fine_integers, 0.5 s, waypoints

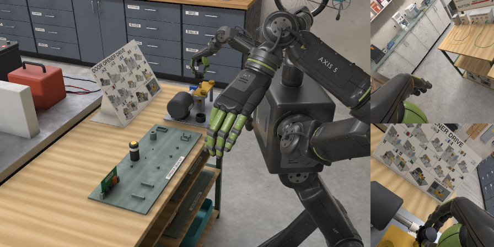R 246 -644 182, 1 0 -100, 89 -45 0, 17, tips 15 31 124, 24 63 125, 6 64 125, -10 43 56, -22 42 51. L 269 415 508, 0 1 -100, -77 -64 -1, 96, tips 15 12 123, 21 -106 124, 4 -106 125, -13 -107 122, -28 -104 102. Base. Camera 385 1085 939, -3 -86 -51, -100 5 -1
24615,-64427,18227,-26745,-16466,-122,1712,1540,3123,12356,2406,6310,12485,606,6360,12482,-1002,4320,5565,-2197,4183,5074,26882,41452,50839,-28389,13285,9,9600,1505,1197,12309,2110,-10565,12424,402,-10618,12530,-1255,-10692,12154,-2814,-10436,10223,0,0,0

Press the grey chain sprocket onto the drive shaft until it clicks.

23846,-65467,17100,-26739,-16581,-74,239,1785,5764,11325,2165,4929,11998,564,4932,11858,-1032,4260,5570,-2142,4138,5115,26922,41478,50845,-28388,13282,17,9600,1503,1196,12309,2112,-10564,12424,402,-10618,12530,-1257,-10691,12154,-2816,-10435,10223,-10,-5,-2
